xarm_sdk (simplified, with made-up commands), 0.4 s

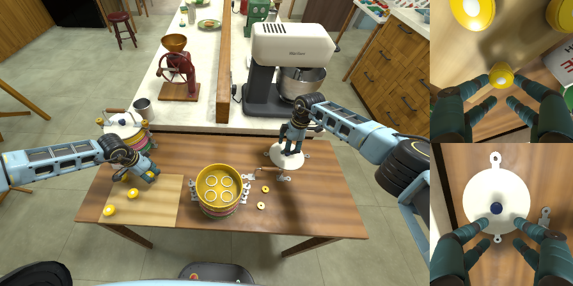R 586 -256 80, -1 1 -100, -100 -1 1, 36, tips 18 -26 131, 19 26 131, -19 26 131, -19 -26 131. L 456 270 46, 20 -19 -96, 70 71 0, 32, tips 19 24 131, 19 -25 131, -19 -14 129, -19 15 129. Base. Head 4 53. Camera 129 5 683, 60 4 -80, 6 -100 0
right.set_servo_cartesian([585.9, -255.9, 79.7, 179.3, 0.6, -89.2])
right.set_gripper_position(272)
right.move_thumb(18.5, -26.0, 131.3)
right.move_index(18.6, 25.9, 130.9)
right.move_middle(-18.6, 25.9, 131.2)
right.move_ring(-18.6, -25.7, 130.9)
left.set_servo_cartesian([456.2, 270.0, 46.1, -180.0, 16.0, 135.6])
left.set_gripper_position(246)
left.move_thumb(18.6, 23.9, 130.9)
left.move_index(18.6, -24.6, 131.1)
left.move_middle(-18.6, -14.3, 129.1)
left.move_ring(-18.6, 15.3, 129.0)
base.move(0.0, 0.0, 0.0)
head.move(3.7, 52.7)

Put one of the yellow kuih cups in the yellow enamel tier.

right.set_servo_cartesian([595.1, -263.0, 62.1, 179.9, 0.1, -89.1])
right.set_gripper_position(271)
right.move_index(18.6, 25.8, 131.2)
right.move_middle(-18.6, 26.0, 131.2)
right.move_ring(-18.6, -25.8, 131.2)
left.set_servo_cartesian([456.0, 270.2, 46.1, -179.9, 16.1, 135.6])
left.set_gripper_position(135)
left.move_thumb(18.6, 17.4, 129.2)
left.move_index(18.6, -13.9, 128.3)
left.move_middle(-18.6, -13.9, 128.9)
left.move_ring(-18.6, 15.6, 128.9)
head.move(3.6, 52.6)
